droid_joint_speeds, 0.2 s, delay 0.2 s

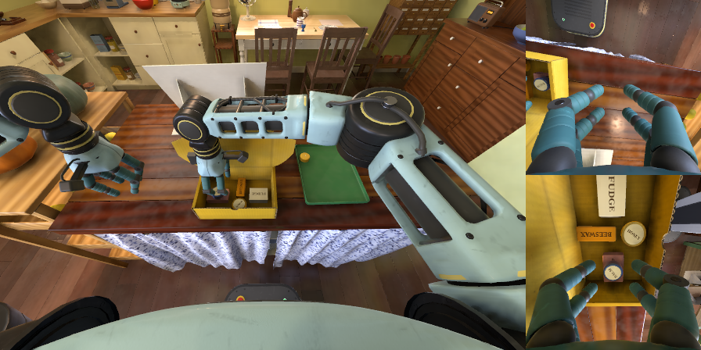R joints 97 -8 -99 74 99 -83 -99, 415 125 995, 1 -1 -100, -100 1 -1, 47, tips 19 -31 131, 19 32 131, -19 32 131, -19 -32 131. L joints 67 83 -52 127 96 -104 -37, 363 331 1067, 0 2 -100, -16 99 2, 25, tips 19 21 131, 19 -21 131, -19 -21 131, -19 21 131. Torso joints 733. Base. Head -1 54. Camera 127 3 1424, 59 -1 -81, -1 -100 0

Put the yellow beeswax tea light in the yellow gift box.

[0.15, 1.07, -0.10, 1.05, -0.01, 0.03, -0.03, 0.67, 0.000, -0.008, 0.005, 0.000, 0.000, 0.000, 0.000, 0.002, 0.000, 0.000, -0.001, 0.000, -0.01, 0.04, 0.00, 0.00, 0.01, 0.02, -0.03, 0.77, 0.000, 0.000, 0.000, 0.000, 0.000, 0.000, 0.000, 0.000, 0.000, 0.000, 0.000, 0.000, 0.001, 0.000, 0.000, 0.00, 0.00, 0.00]
